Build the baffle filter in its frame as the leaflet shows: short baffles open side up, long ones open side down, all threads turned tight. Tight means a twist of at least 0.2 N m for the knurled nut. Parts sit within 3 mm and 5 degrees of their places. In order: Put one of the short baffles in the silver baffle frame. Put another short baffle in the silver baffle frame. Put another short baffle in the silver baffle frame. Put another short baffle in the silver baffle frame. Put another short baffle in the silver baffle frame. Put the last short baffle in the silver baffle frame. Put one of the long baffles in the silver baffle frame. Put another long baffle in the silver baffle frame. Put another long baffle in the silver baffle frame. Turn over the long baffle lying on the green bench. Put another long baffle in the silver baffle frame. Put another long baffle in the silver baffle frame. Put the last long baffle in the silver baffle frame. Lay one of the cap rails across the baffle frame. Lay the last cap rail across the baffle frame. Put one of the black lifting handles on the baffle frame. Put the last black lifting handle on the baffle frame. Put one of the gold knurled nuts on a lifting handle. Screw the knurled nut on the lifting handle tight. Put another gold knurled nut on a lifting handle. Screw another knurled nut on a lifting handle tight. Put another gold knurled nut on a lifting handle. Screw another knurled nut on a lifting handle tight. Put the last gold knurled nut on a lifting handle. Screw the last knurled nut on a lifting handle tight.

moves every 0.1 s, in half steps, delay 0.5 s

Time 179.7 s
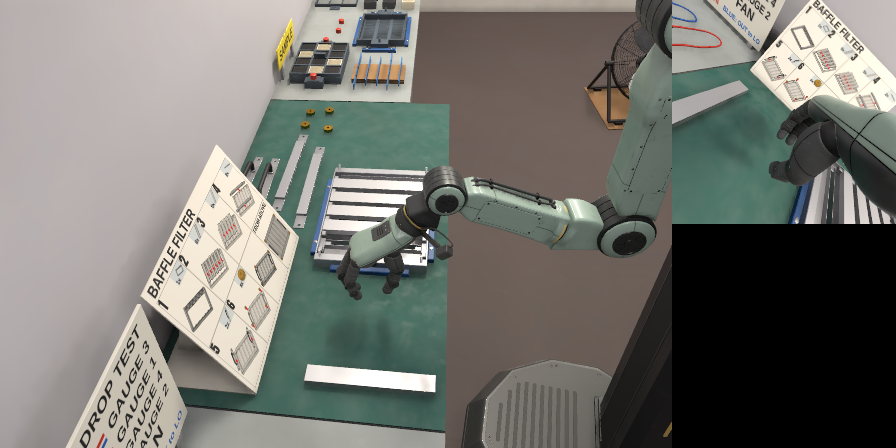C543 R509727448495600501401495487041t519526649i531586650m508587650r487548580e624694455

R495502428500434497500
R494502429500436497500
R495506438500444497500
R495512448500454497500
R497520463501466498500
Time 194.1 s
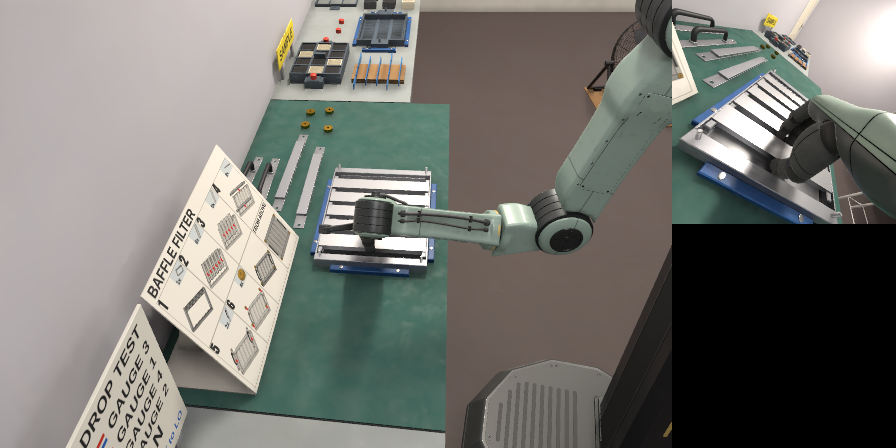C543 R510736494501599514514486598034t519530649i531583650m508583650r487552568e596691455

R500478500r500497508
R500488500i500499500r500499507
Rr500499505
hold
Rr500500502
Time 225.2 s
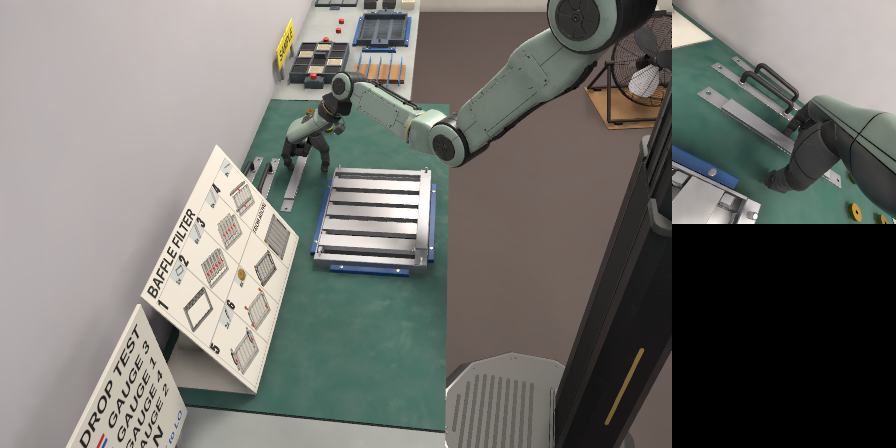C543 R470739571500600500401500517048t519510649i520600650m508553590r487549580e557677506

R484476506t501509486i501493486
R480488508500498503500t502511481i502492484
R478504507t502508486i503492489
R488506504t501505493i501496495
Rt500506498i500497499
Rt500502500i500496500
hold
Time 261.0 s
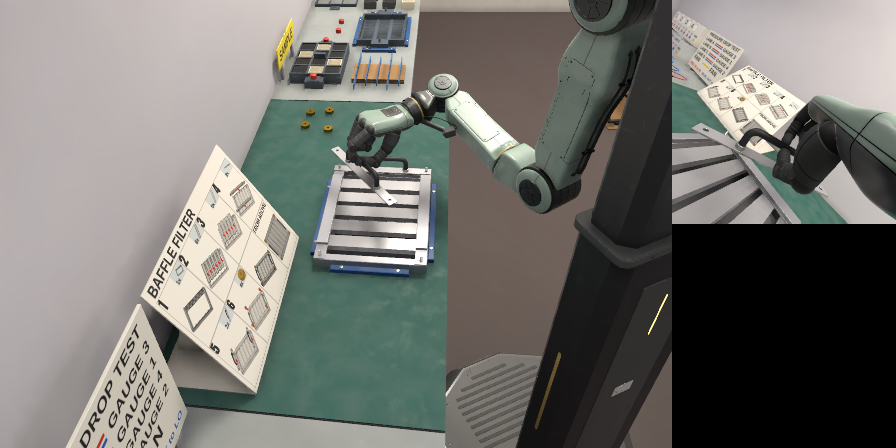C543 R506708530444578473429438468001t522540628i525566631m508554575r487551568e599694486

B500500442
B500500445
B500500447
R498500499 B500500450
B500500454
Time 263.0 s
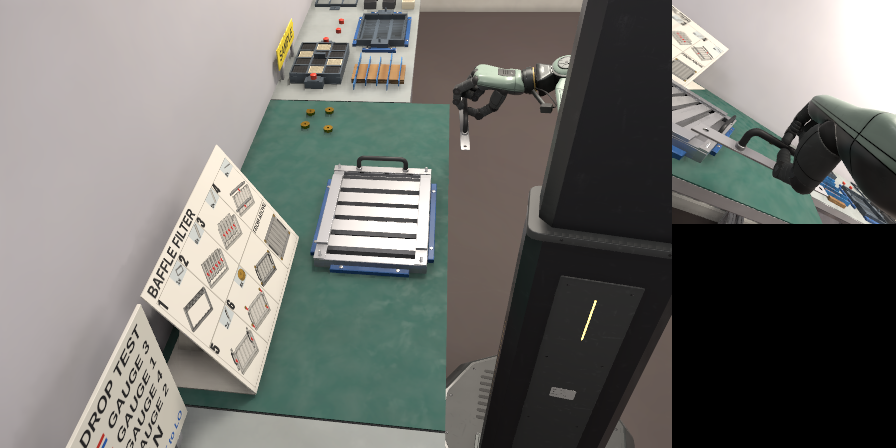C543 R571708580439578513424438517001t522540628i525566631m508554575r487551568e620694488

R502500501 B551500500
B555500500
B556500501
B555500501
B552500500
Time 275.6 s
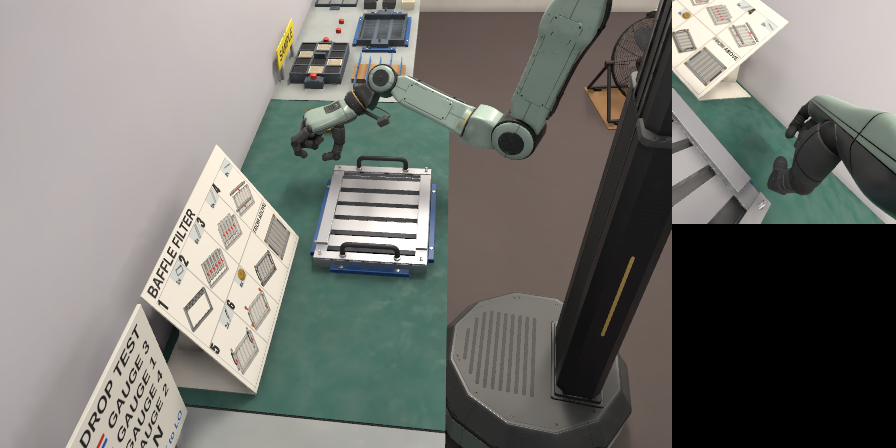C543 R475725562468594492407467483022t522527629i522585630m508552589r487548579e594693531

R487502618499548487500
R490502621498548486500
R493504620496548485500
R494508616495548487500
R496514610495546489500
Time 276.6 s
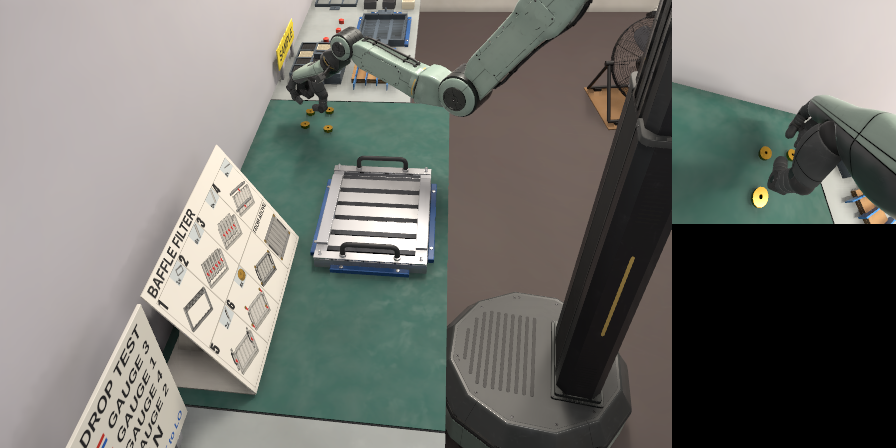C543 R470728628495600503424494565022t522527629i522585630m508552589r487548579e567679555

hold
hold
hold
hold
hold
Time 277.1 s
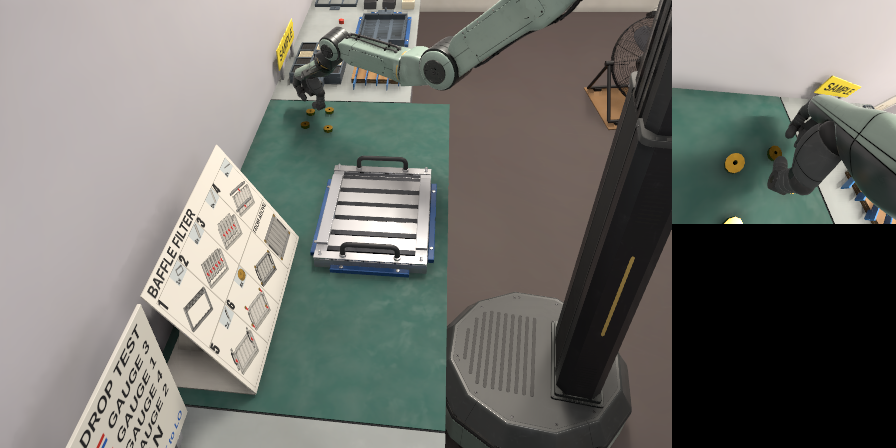C543 R470736643500600500440500580022t522527629i522585630m508552589r487548579e557667566

hold
R498500499
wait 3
R500510497
R501522498498500499500
R500526500
R500524503
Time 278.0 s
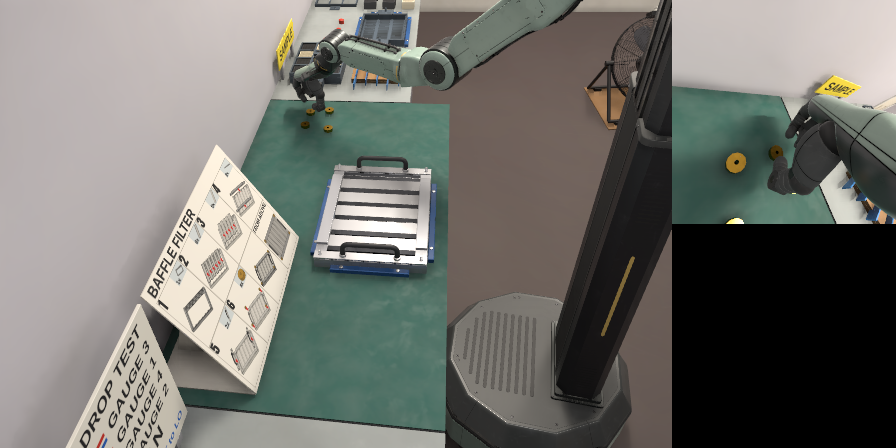C543 R470737642500600501440499580022t522527629i522585630m508552589r487548579e557667566

R502524501
R500520500
R501510498
R501502498
hold
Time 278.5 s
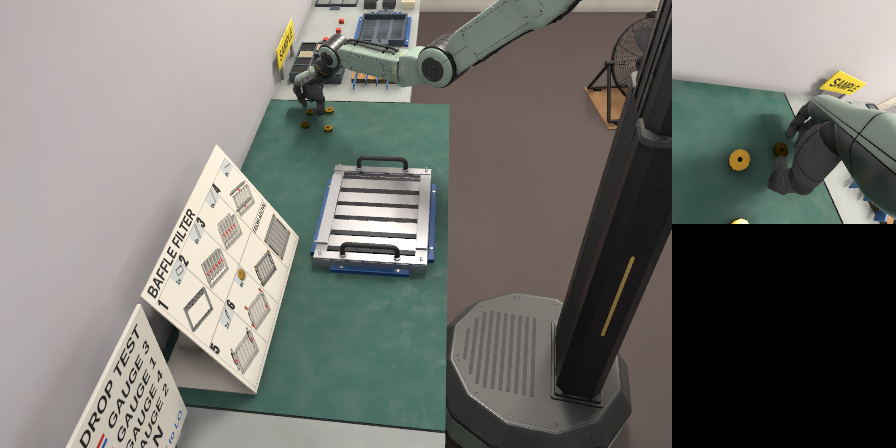C543 R470741642500600500440501580022t522527629i522585630m508552589r487548579e556666567

hold
Rt500503500i500497500
Rt500505500i501495500
hold
Rt500503500i501496501
Ri500496501
Rt500502500i500495500
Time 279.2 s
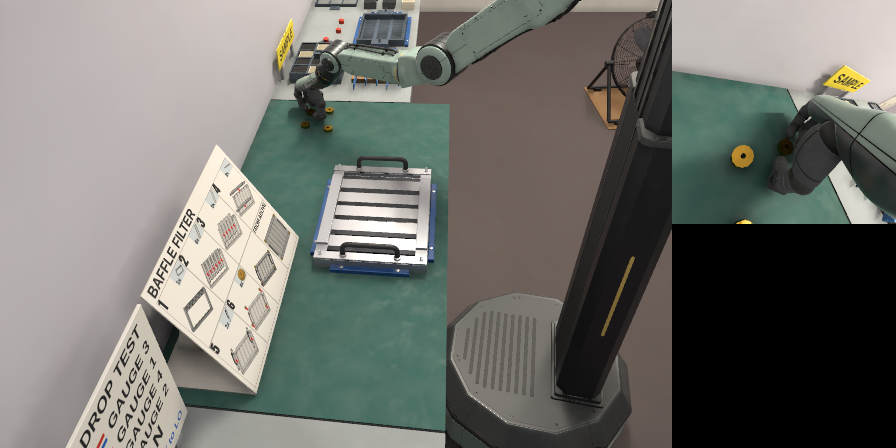C543 R470745642500600500440500580022t522527629i522585630m508552589r487548579e555665567

R500502500t500502500i500495500
Rt500503500i500499500
R500502497t500500499i500499499
R500502497t500502498i500497498m500500498r500500498
Rt500504498i501494498m500500496r500500496
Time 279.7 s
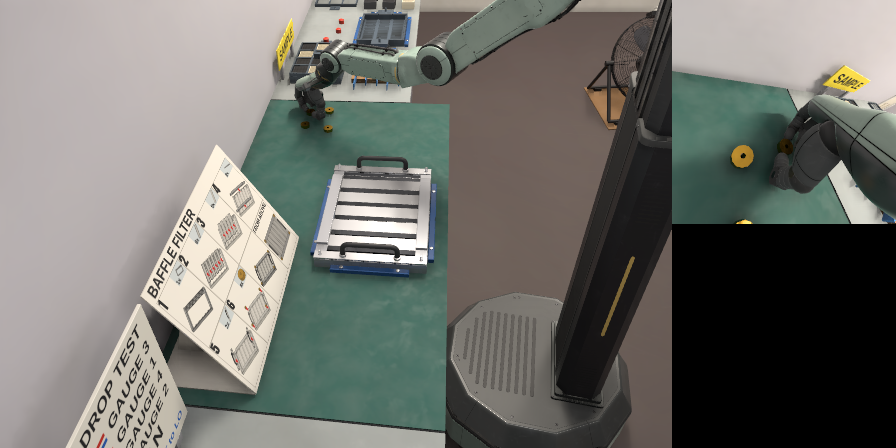C543 R470744642500600500440500580013t522533629i523578631m508552589r487548579e556665567

hold
Rt500505499i501494499m500500496r500500496
Rm500500496r500500497
R500496500i501494498m500500496r500500497
R500486500m500500496r500501497
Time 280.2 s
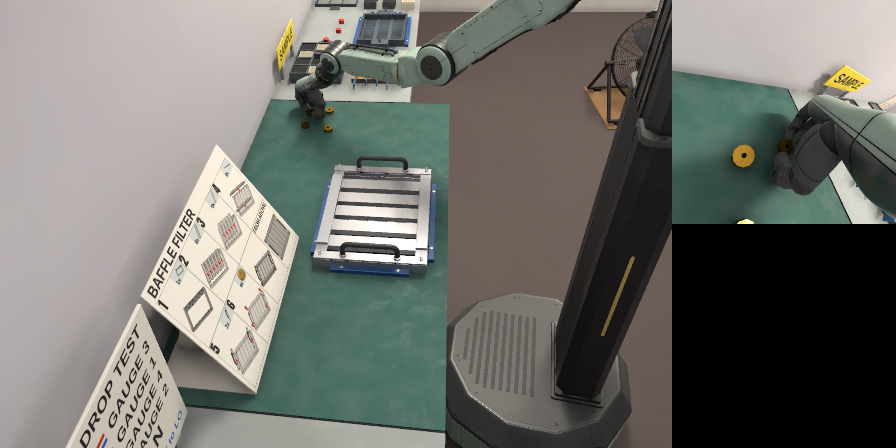C543 R470745642500600500440500580011t522534628i524576630m508552588r487548578e555665567

R499474502
R500462503m500500496r500501497
R502462501
R500468500m500501497r500501498
R500480500
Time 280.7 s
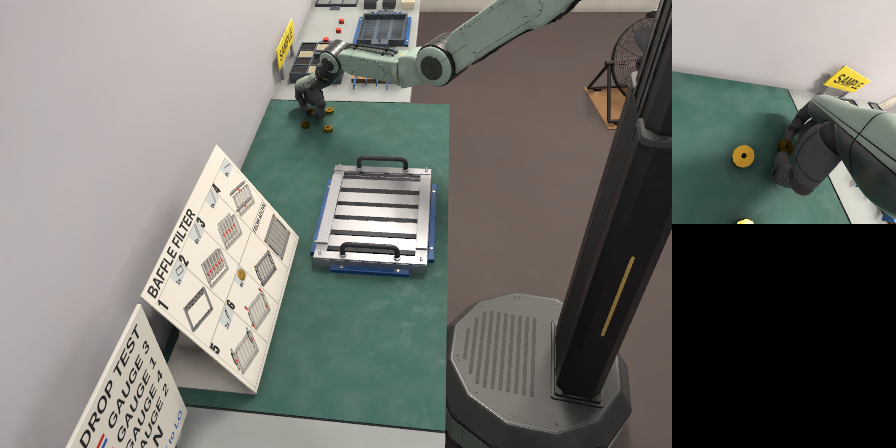C543 R470744642500600500440500580010t522535629i524575631m508552582r487548573e556665567

Rm500501499r500502499
hold
R500498500
hold
B497500501
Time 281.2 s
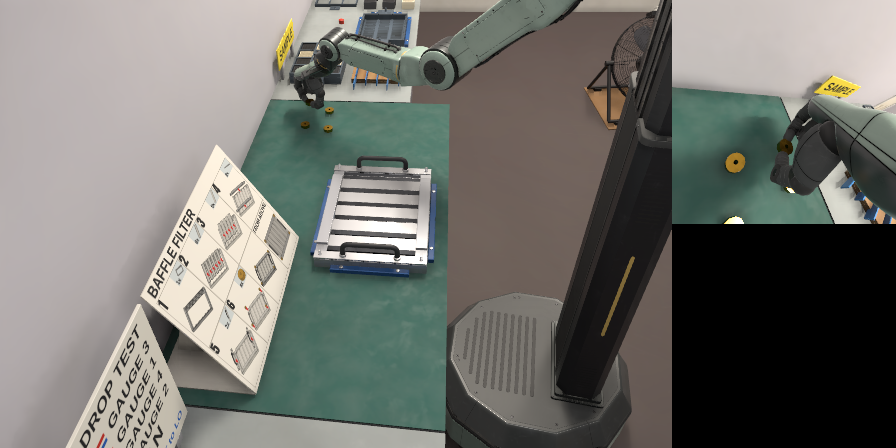C543 R470735642500600500440500580010t522535629i524575631m508553576r487550569e557667566

B489500501
B477500500
B466500500
B457500500
B451500501
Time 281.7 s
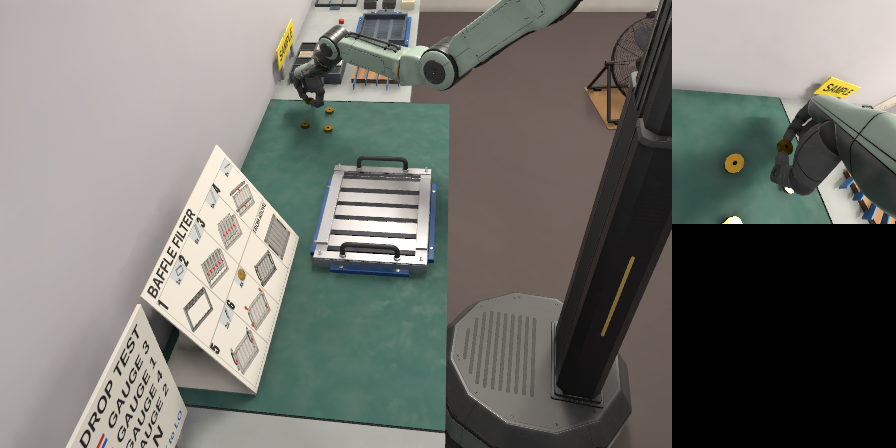C543 R470735642500600500440500580010t522535629i524575631m508554576r487552568e557667566

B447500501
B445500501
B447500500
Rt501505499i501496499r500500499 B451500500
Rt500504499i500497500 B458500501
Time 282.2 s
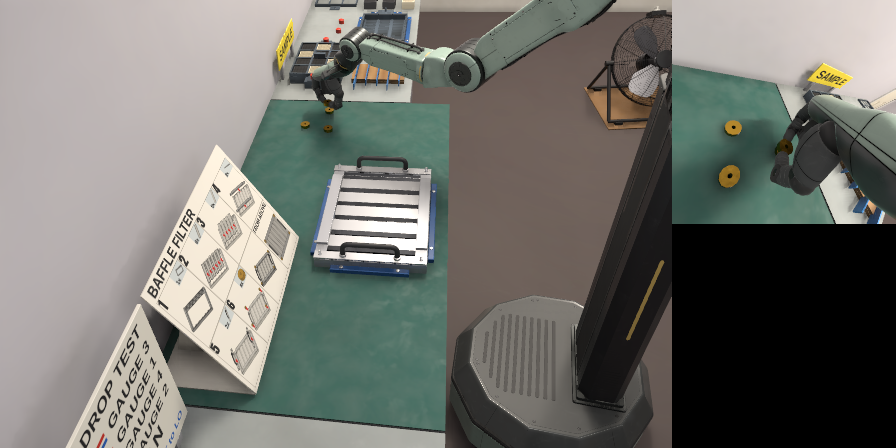C543 R487735638500600500440500580010t522535629i524575631m508554576r487552568e571667562

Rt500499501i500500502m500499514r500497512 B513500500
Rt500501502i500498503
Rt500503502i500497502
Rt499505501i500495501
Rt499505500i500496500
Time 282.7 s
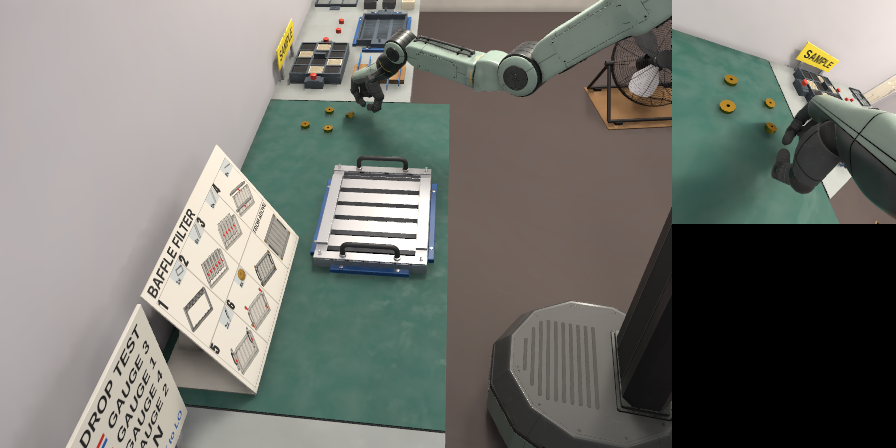C543 R515734630500600500439500580001t523541627i525568628m508554576r487552567e599667555

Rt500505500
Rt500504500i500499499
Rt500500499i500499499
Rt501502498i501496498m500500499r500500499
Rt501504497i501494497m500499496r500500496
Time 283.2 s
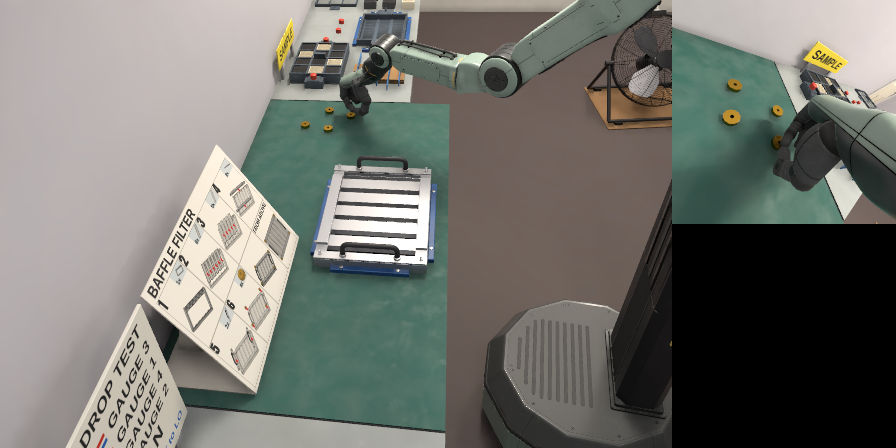C543 R503738633503600499439502579000t522545629i525564631m508553590r487549580e596667556

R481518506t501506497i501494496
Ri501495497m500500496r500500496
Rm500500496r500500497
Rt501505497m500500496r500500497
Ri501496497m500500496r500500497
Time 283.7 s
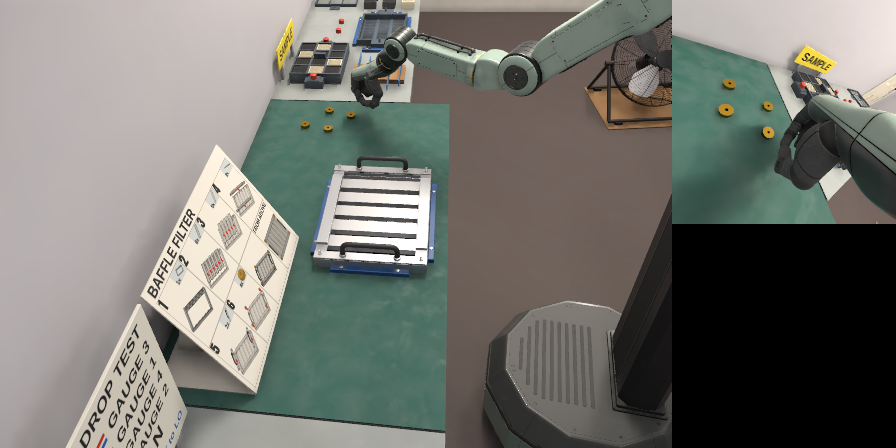C543 R511734631500600500439500580000t522547628i525562631m508553589r487549579e597668555

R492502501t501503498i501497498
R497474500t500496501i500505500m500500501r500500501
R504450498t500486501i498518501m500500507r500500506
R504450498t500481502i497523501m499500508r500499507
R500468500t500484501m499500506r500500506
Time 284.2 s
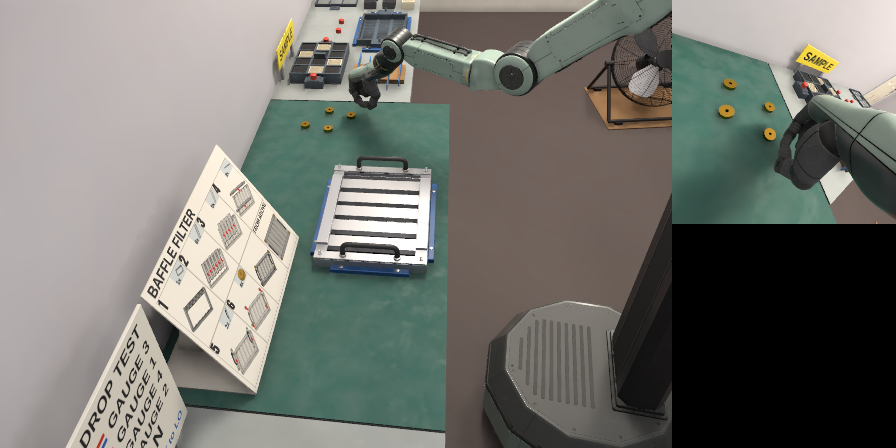C543 R510734632500600500439500580000t522547628i525562630m508552582r487549573e596667556

R497488500t500491500
Rt500497499
Ri500500499
Rt500501500
R500498500
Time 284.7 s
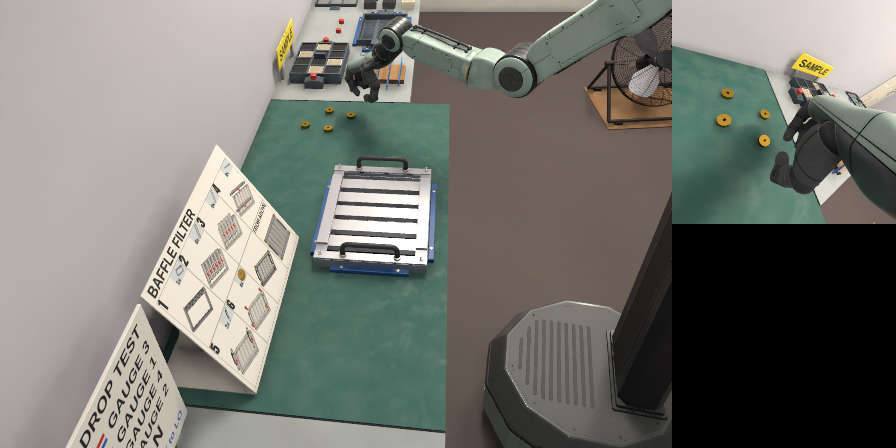C543 R509725632500600500439500580016t522532629i523582631m508552588r487548578e597668555

hold
R500500503
hold
hold
hold
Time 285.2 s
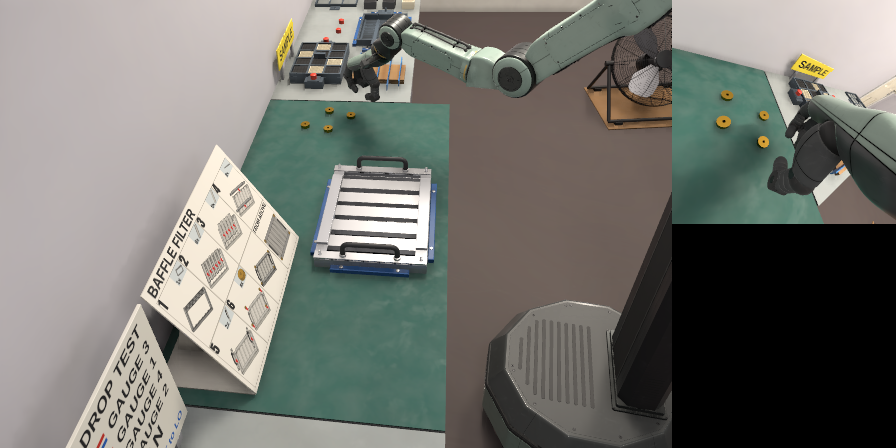C543 R509724632500600500439500580022t522527629i523585630m507552589r487549580e597668555

R500506500e500506500
R500522500e500522500
R500538500e500536500
R500544500e500542500
R500542500e500542500
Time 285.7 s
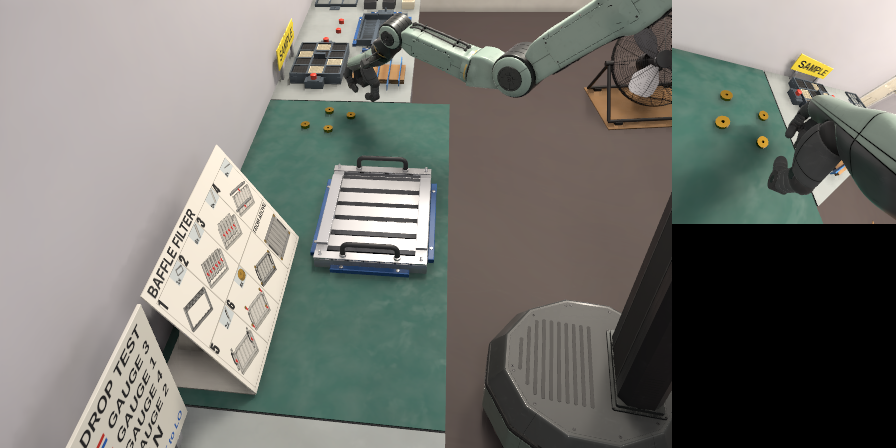C543 R509724632500600500439500580022t522528629i523585630m507552589r487549580e597668555

R500536500e500540500
R500520500e500528500
hold
hold
hold
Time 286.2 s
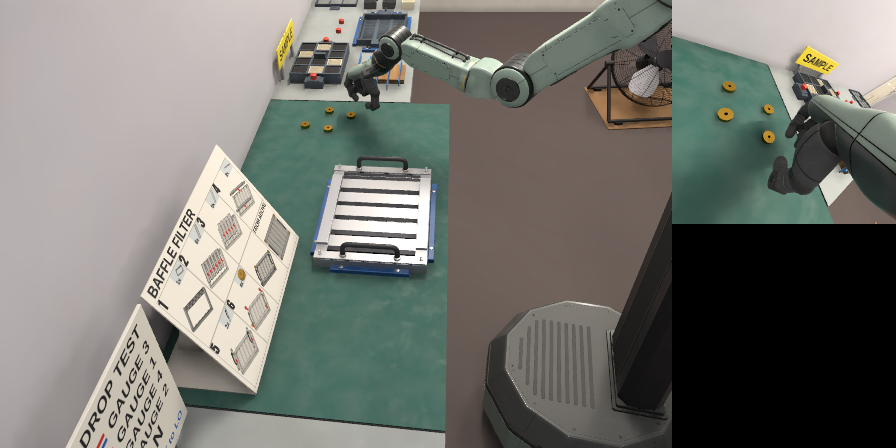C543 R509733632500600500439500580022t522528629i523585630m507552589r487549580e597675555

hold
hold
R475496504
R453492511
R452498512
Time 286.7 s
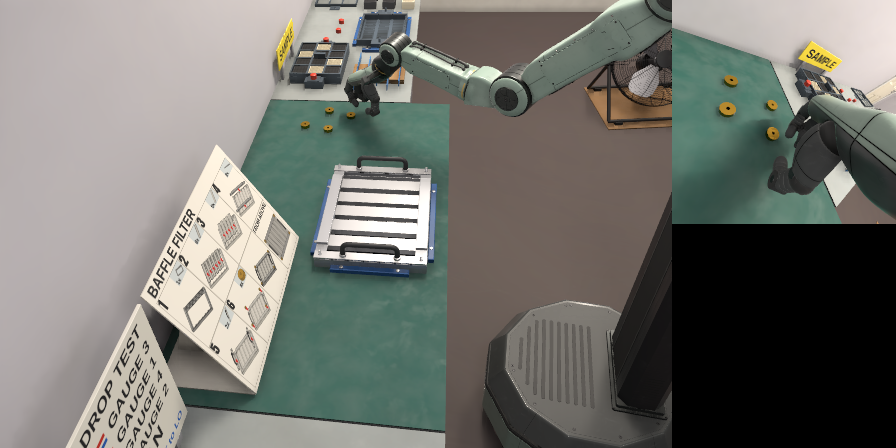C543 R509737632500600500439500580022t522528629i523585630m507552589r487549580e597680555

R463508508
R480504503502500501500
hold
hold
R500502500
hold
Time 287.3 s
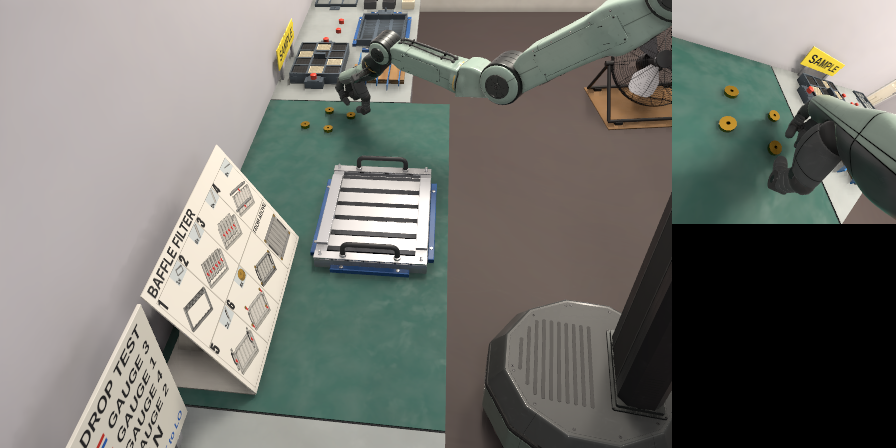C543 R502736634501600500439501580022t522528629i523585630m507552589r487549580e590673559

hold
hold
hold
hold
R506508502
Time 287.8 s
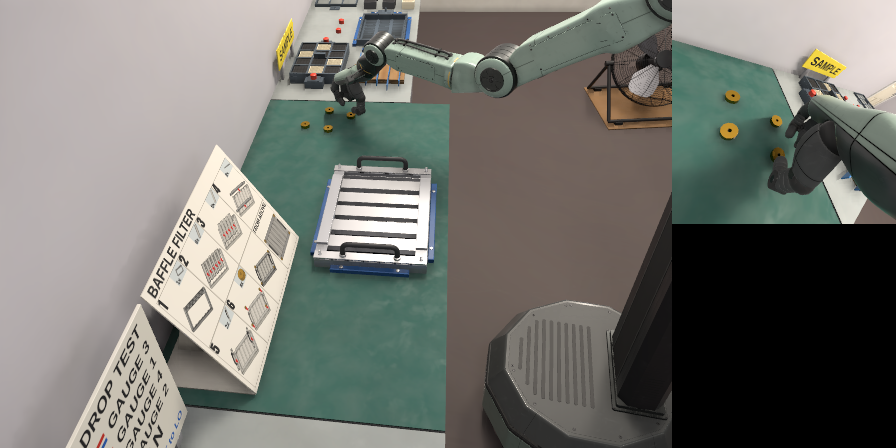C543 R499737634500600500439500580022t522528629i523585630m507552589r487549580e588670560

R512518504
R510524503
R503524502
R502524501
R500520500
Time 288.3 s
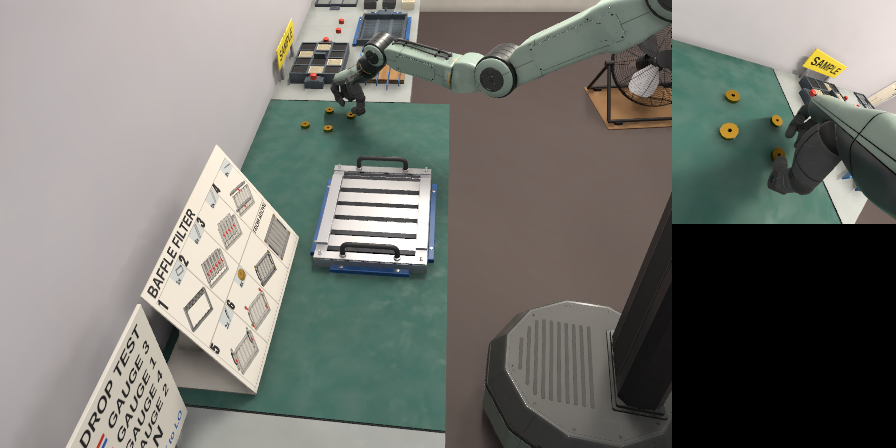C543 R499737635500600500439500580022t522528629i523585630m507552589r487549580e588670560

R500512500
hold
hold
hold
Rt500501500i500499500
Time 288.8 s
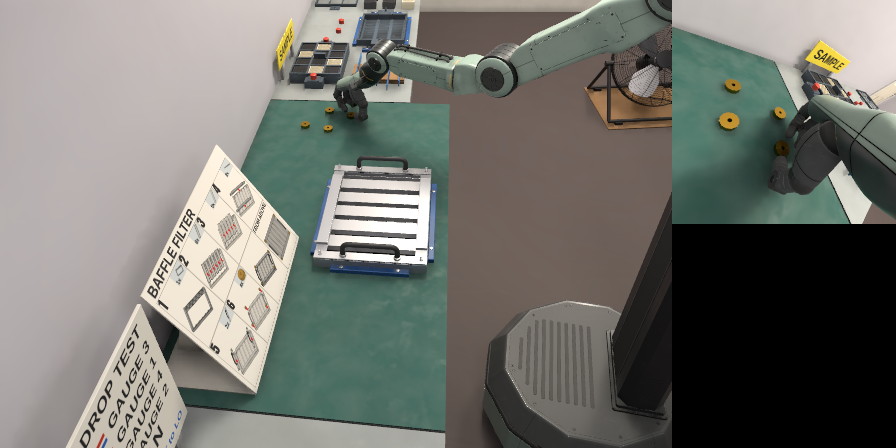C543 R501743635500600500439500580022t522528629i523585630m507552589r487549580e588670560

Rt500504500i500495501
Rt500504500
Rt500504500i500495500
Ri501495500
Rt500502500i501495500
Rt500502500i501495500
Rt500503500i500495500
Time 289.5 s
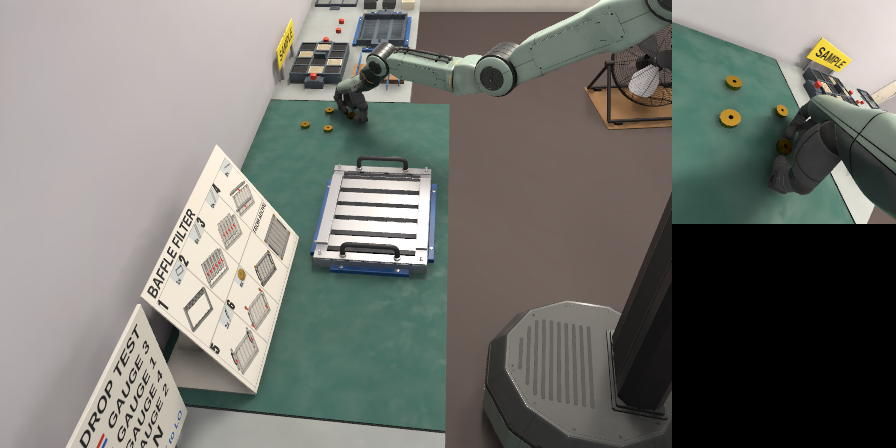C543 R501745635500600500439500580020t522529629i523584630m507552589r487549580e588670561

Rt500499500i500499500
Rt500501499i500498499m500500499r500500499
Rt500504498i500496498m501500496r500500496
Rt501505497i501495497
Rt500504498m500500496r500500496
